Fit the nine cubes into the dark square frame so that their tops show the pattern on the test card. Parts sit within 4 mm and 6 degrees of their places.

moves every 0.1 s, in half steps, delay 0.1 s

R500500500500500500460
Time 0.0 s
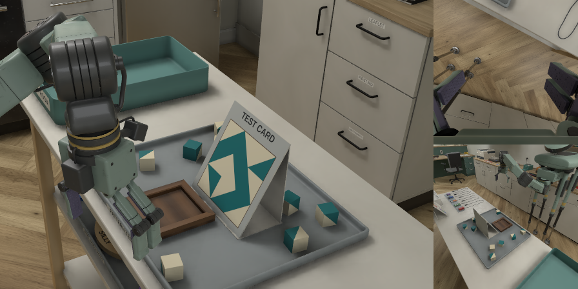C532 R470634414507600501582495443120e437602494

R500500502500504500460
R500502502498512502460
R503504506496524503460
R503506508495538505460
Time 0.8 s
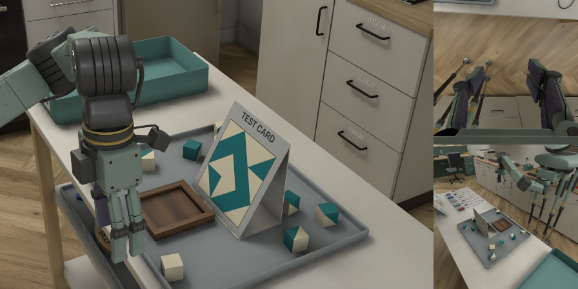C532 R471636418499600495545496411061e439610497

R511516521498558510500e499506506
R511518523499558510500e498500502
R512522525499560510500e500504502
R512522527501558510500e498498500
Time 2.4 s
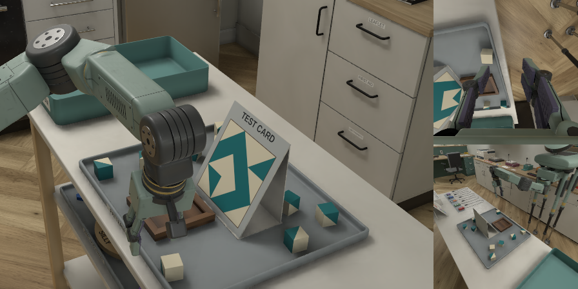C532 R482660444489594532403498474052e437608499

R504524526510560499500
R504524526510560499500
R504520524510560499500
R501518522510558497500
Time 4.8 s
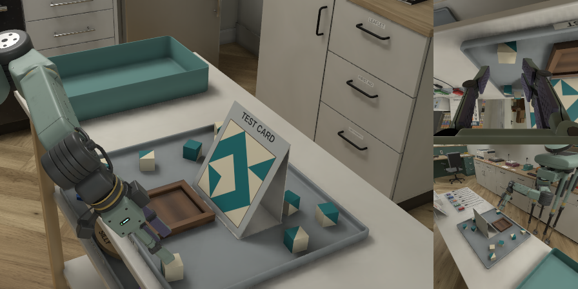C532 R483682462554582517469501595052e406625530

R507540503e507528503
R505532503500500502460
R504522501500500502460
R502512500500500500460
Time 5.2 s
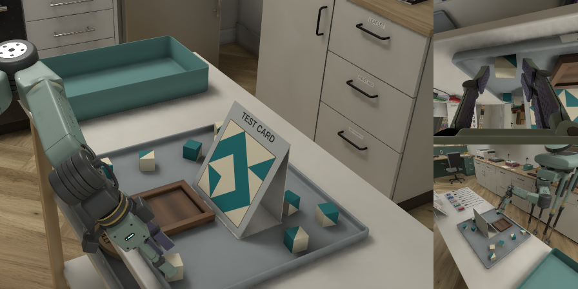C532 R485691463554583517469500595049e407631531

R500504500500500500460
R500500500500500500460
hold
hold
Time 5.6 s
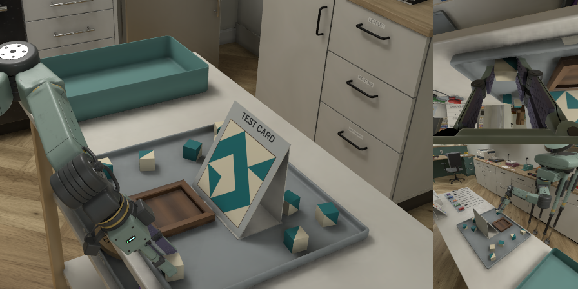C532 R485691463554582517469500595035e408631531

hold
hold
R500488502499496504500
R503472506497488509500
R508454511492478517500
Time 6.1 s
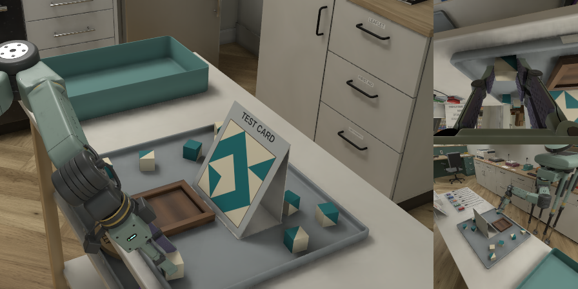C532 R485690464552584518467500594034e408631531

R510442515488468526500
R513438520484462531500
R514442524480458531500
R513460534478456530500
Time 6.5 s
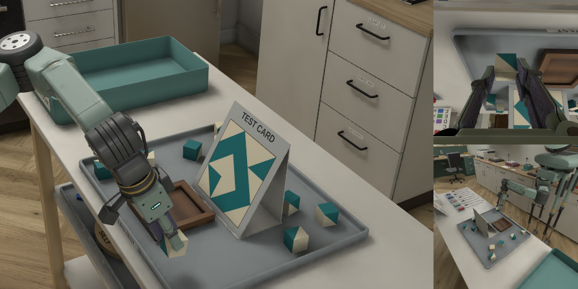C532 R487677467530594519444501583034e412624527

R514480540476458528500
R515492548474458526500e508524501
R516498554473458522500
R515502560471458521500
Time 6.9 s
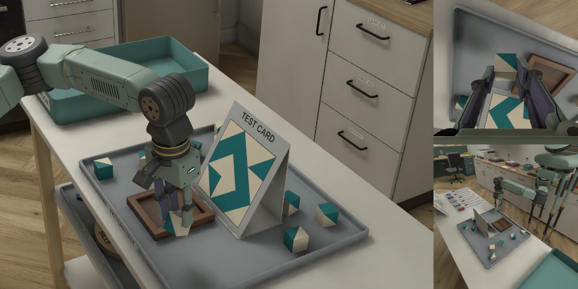C532 R490673477505600506421500561034e415625526

R513502563468458519500
R513502563466458515500
R511502563465458511500
R509502559465456509500
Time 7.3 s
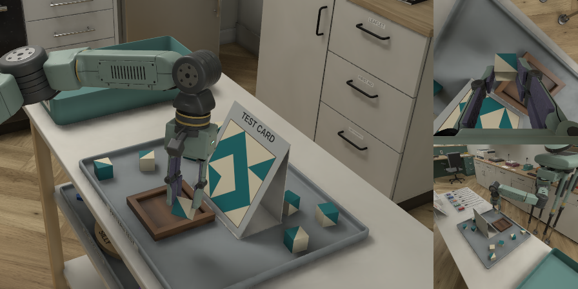C532 R493673490493598480406500533034e414632528

R506504554465456507500
R505506550464458503500
R503508544464458501500
R500512540463458497500
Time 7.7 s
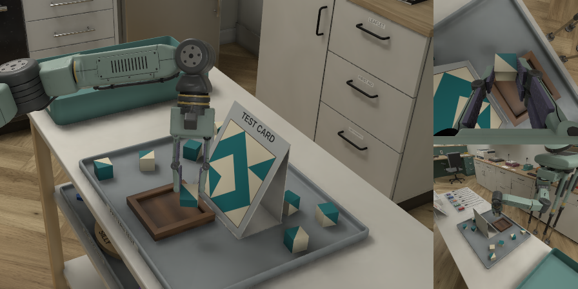C532 R495674501500588453400500501034e408640532

R499516536463458495500
R498518531462458491500
R496518525464458489500
R495516519470464488500
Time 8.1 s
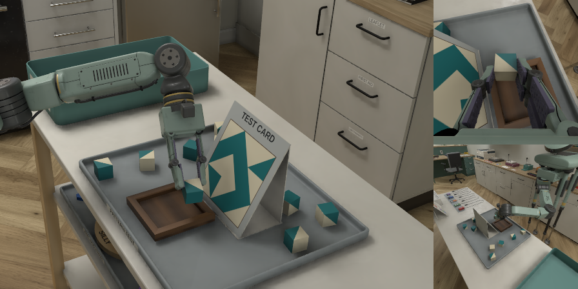C532 R495678509522572434405500469034e396653536

R496516515476470489500
R497512509485480492500
R497508507489488496500
hold
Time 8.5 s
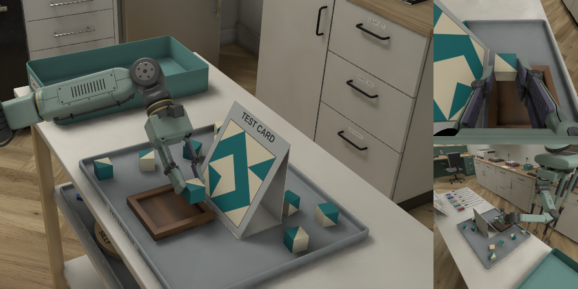C532 R494681512540558429413500451034e384666536

hold
hold
R500506498500498498500
R500514498
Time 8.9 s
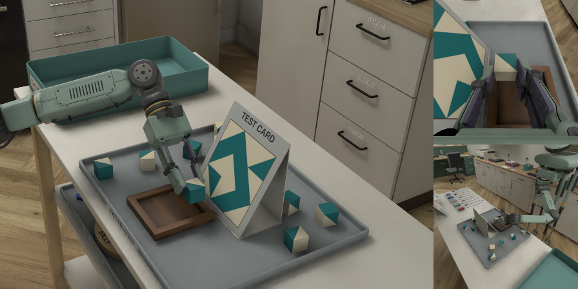C532 R494681512541557429413500450034e383667536

R500520500
R500522500
R500522500
R498522500
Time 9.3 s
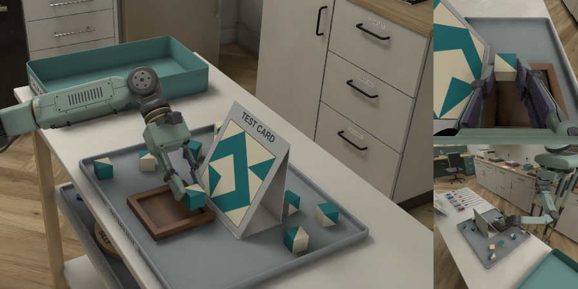C532 R494685512542557429414500449034e382670535

R498518502
R500514502
R502512500
R500514498
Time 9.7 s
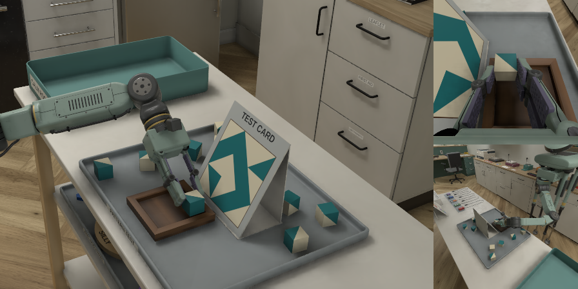C532 R493689512542557429414500449034e382672535

R500512500
R500508500
R500504500
R500502500
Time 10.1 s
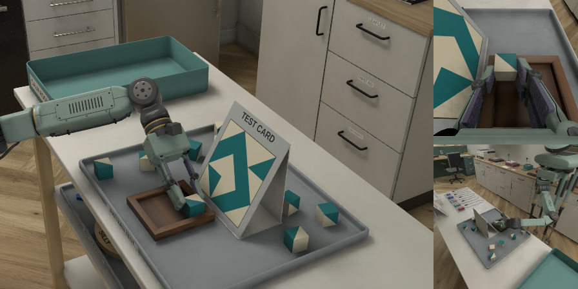C532 R494691512542557429414500449034e381673534

hold
hold
R500500500500500500518
hold
hold
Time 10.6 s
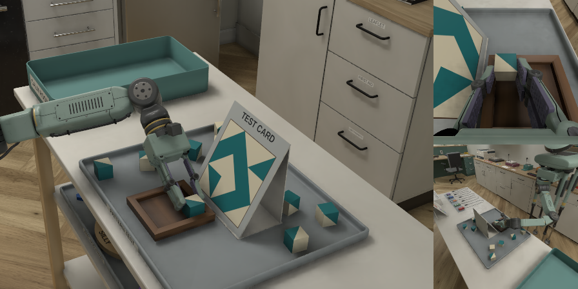C532 R494691512542557429414500449037e381673534

hold
hold
hold
R500494500
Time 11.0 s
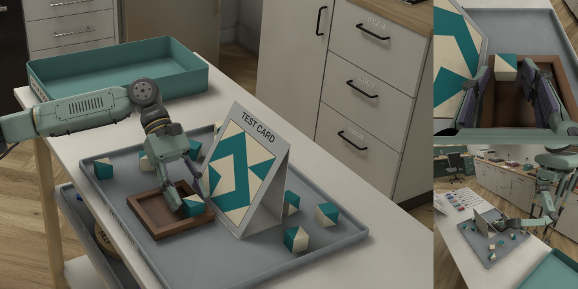C532 R494691512542557429414500449052e381673534

R500484500
R500470500
R498456502500498500500
R494452515502496502500
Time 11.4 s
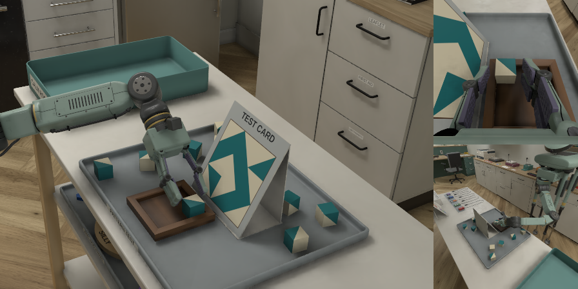C532 R494687512542557429414500449052e382671535

R487454532502490502500
R478466554502486502500
R470482573505482503500
R465492594505478505500
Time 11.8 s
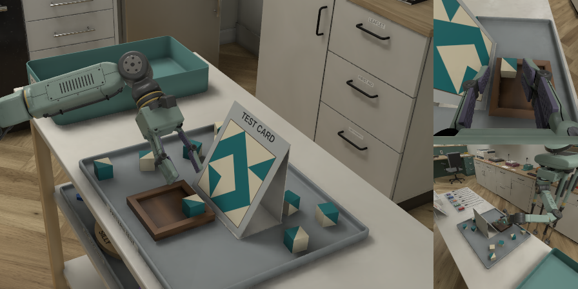C532 R490678521547559434419500442052e378666537

R464498609505476505500
R470500614507476505500
R482502610507476505500
R494504598505476505500
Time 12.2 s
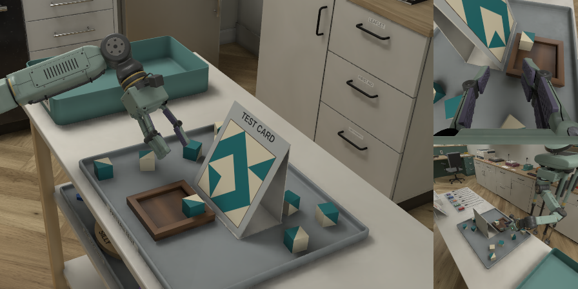C532 R483677544555564446430500428052e371662538

R504508584505476505500
R513512571505474505500
R518512556505474505500
R520514541505478507500
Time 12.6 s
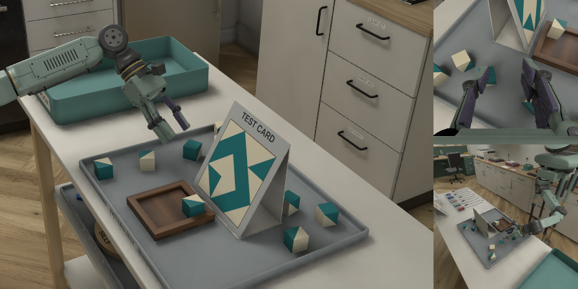C532 R484679561561567458444499417052e372658539

R517512532505482505500
R511510523505484503500
R508506513502490502500
R505504507500494502500
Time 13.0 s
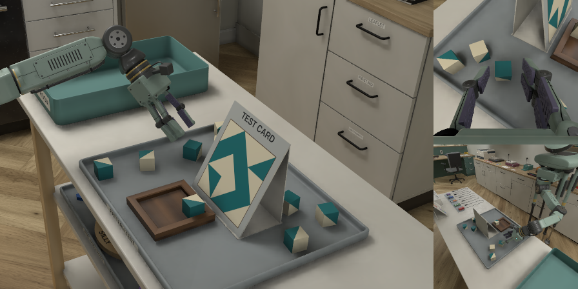C532 R488682568564570469456500410052e374656539

hold
hold
hold
R502510498
R506522497
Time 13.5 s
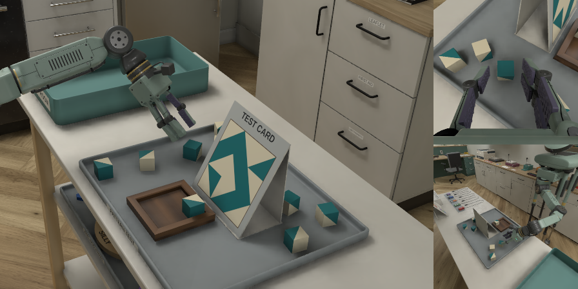C532 R488682568564571469457500410052e374656539

R508532497502498498500
R508536497
R506534497
R506528497500500500460
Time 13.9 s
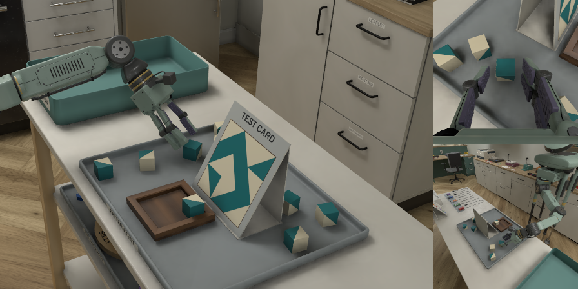C532 R489688567564570470457501410052e374659539

R504520497500500500460
R502512498500500500460
R502506500500500500460
R502502500500500500463
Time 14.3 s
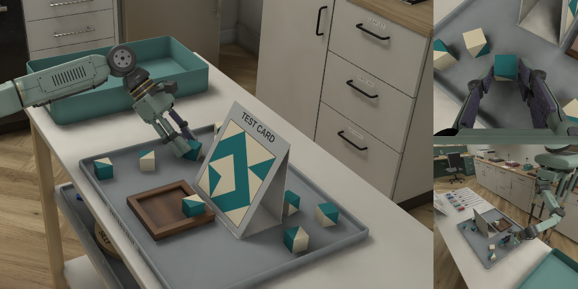C532 R490693567564570470457501410035e374662538

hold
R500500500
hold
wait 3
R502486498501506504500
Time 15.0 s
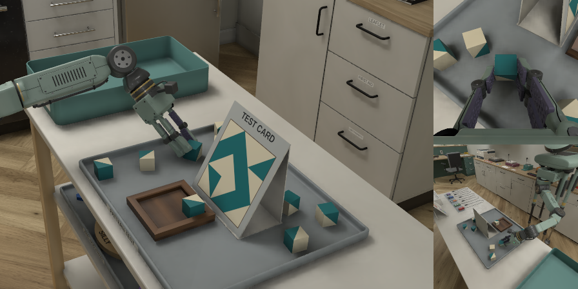C532 R490693567564570470457501410034e374662538

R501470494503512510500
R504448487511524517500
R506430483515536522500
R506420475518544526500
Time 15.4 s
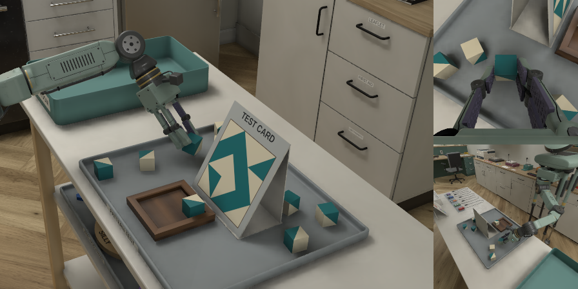C532 R491685565554577466446501416035e380655539

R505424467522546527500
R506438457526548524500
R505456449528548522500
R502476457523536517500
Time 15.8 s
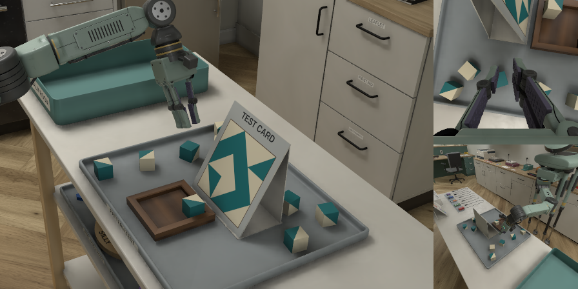C532 R492670557526590467420501440018e397636535

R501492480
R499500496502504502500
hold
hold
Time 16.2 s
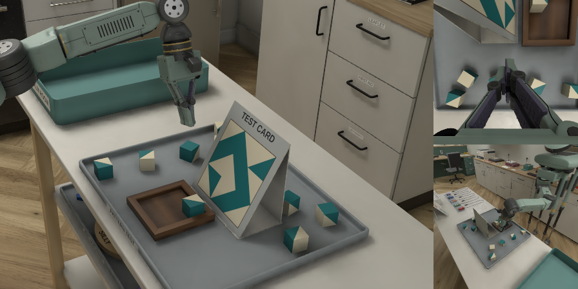C532 R492668553518594471413501450000e402631533

R499504506496494499540
R496510513491488495540
R490522526484478488540
R487532534477470481540
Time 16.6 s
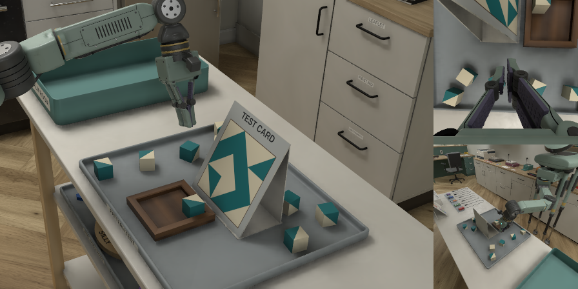C532 R491670556524591467418501442012e398635535

R484540541472464478540
R484540543472460476500
R486536539476464475500
R488530530482470476500
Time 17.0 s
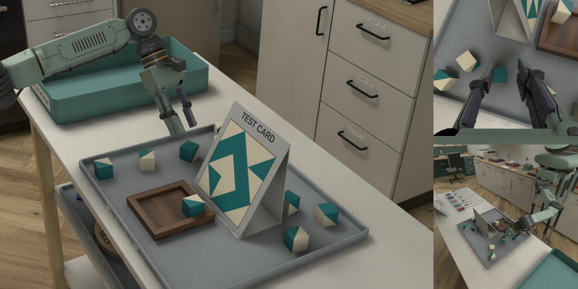C532 R488678564546580461435500424043e388645538

R493520519489478483500
R494512511493488491500
R497504505497494496500
R500502500500498498500
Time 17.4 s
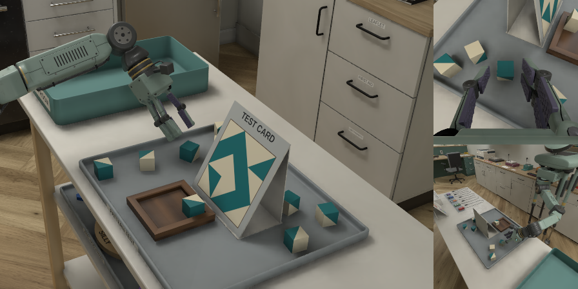C532 R486682567559571462446500416052e378654539

hold
R500500500
R500500500
R502510500
R506524497500502500500
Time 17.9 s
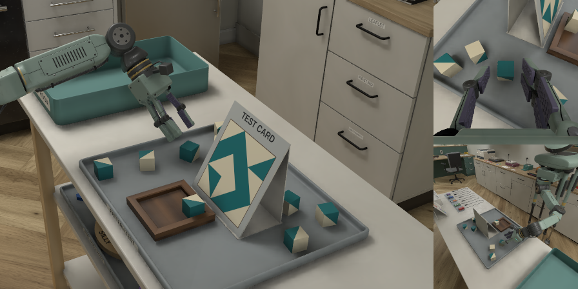C532 R486682567560571462446500416052e377655539

R508534497
R509538495500502500500
R507534495
R505528495500500500460
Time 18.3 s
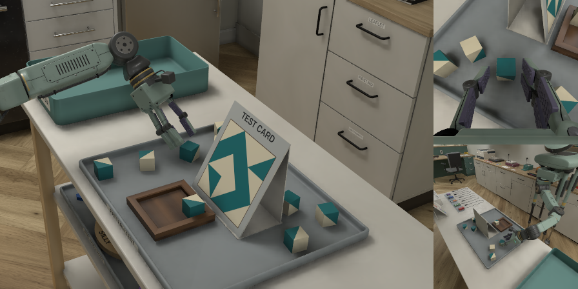C532 R488688567559571461445500416052e379658538

R502520498500500500460
R502510500500500500460
R502504500500500500460
R500502500500500500463
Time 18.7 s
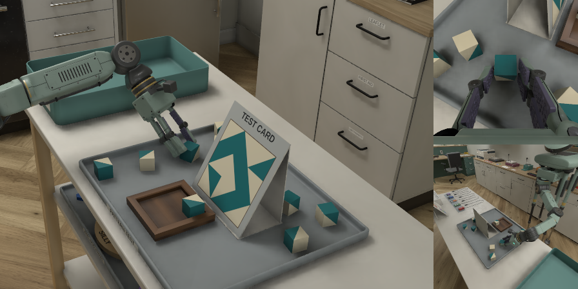C532 R489693566559570461445500416037e379660538

hold
hold
R502488498503506504500
R501470494507512507500
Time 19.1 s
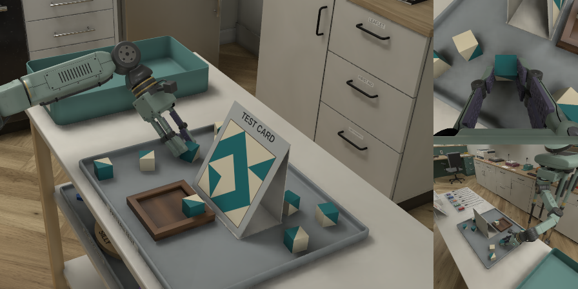C532 R489693566559571461445500417034e380660538

R504446487512522514500
R505430481517534520500
R508422473522540523500
R509422464526544524500
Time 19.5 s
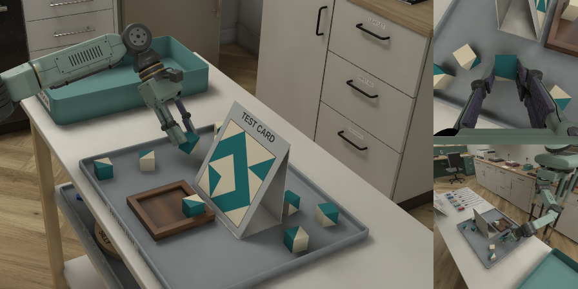C532 R489683564546579459432501426034e388649538

R506436457528544522500
R505454451529544520500
R504476443531544516500
R502490435532546513500
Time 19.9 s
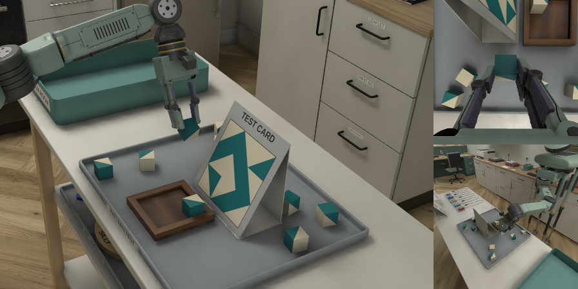C532 R491668553517593468410501456034e403632533

R499498425532546511500
R498498421534544509500
R498498419533544505500
R496500420533544503500
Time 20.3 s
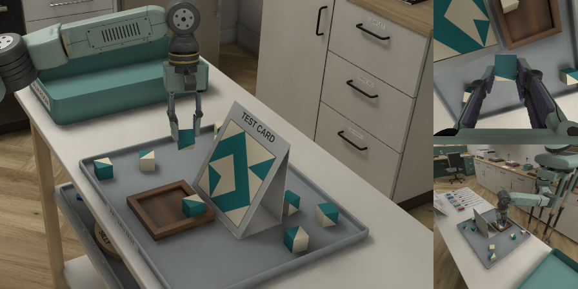C532 R491668537502600490401501489034e402626532

R494500422532544499500
R493500424532544497500
R492502432532544495500
R493504438531544491500
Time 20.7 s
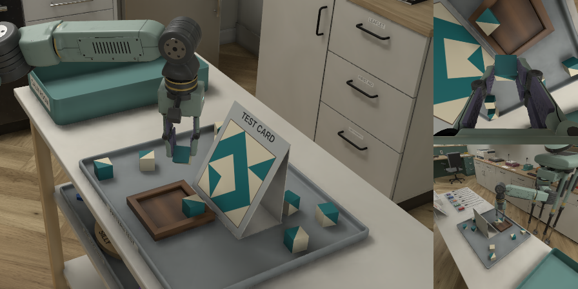C532 R490668522503599513402500519034e400622532

R492508445530544487500
R490514449530544485500
R489520455528544484500
R490526459527544480500
